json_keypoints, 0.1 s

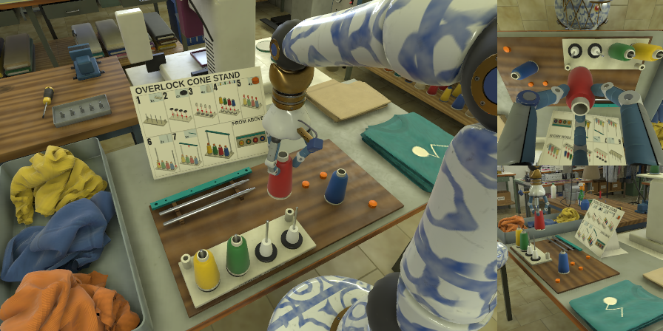R 411 -21 285, 1 0 -100, 51 86 0, 39, tips 0 -27 146, 24 13 146, -24 14 147. Base. Camera 28 261 732, 63 -33 -70, -47 -88 -1
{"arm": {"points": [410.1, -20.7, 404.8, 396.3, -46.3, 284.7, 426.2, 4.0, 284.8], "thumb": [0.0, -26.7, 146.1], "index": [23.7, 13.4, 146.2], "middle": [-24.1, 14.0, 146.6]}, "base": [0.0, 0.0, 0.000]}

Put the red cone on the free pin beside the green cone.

{"arm": {"points": [380.3, 19.8, 400.1, 369.2, 1.3, 280.1, 391.6, 38.8, 280.1], "thumb": [0.0, -14.5, 141.6], "index": [8.3, 4.9, 139.8], "middle": [-6.8, 4.0, 139.2]}}
